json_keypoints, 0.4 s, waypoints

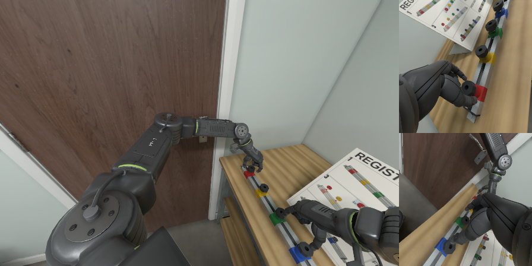R 401 -13 143, -1 -1 -100, 39 92 -1, 46, tips 13 -2 104, 13 77 107, 5 37 63, -8 34 56, -18 33 50. L 579 189 58, 0 0 -100, -32 95 0, 29, tips 13 -10 104, 12 -67 106, 6 -37 62, -8 -34 55, -18 -33 50. Base. Camera 116 63 548, 58 59 -57, 71 -70 0
{"right": {"points": [402.1, -12.4, 262.7, 388.6, -43.8, 143.0, 414.2, 17.0, 142.4], "thumb": [12.9, -2.0, 104.4], "index": [12.7, 76.5, 106.8], "middle": [5.1, 36.6, 62.7], "ring": [-8.5, 33.6, 55.6], "little": [-18.2, 32.7, 49.9]}, "left": {"points": [579.6, 189.4, 177.9, 571.2, 212.0, 57.8, 586.9, 165.6, 57.9], "thumb": [12.6, -10.5, 104.5], "index": [12.5, -67.5, 105.5], "middle": [5.6, -36.6, 61.9], "ring": [-8.4, -34.3, 55.0], "little": [-18.3, -33.1, 49.6]}, "base": [0.0, 0.0, 0.000]}

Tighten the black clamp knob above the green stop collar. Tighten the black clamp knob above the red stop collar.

{"right": {"points": [447.5, 11.5, 230.5, 453.0, -14.8, 110.7, 442.0, 35.8, 110.3], "thumb": [12.8, 9.6, 104.6], "index": [12.8, 70.0, 105.6], "middle": [5.1, 36.8, 62.7], "ring": [-8.5, 33.7, 55.7], "little": [-18.1, 32.5, 50.5]}, "left": {"points": [580.5, 189.4, 177.4, 572.0, 212.1, 57.3, 587.7, 165.6, 57.4], "thumb": [12.6, -9.6, 104.4], "index": [12.5, -67.4, 105.5], "middle": [5.7, -36.6, 62.0], "ring": [-8.4, -34.3, 55.2], "little": [-17.8, -33.1, 49.2]}, "base": [0.0, -0.2, 0.001]}
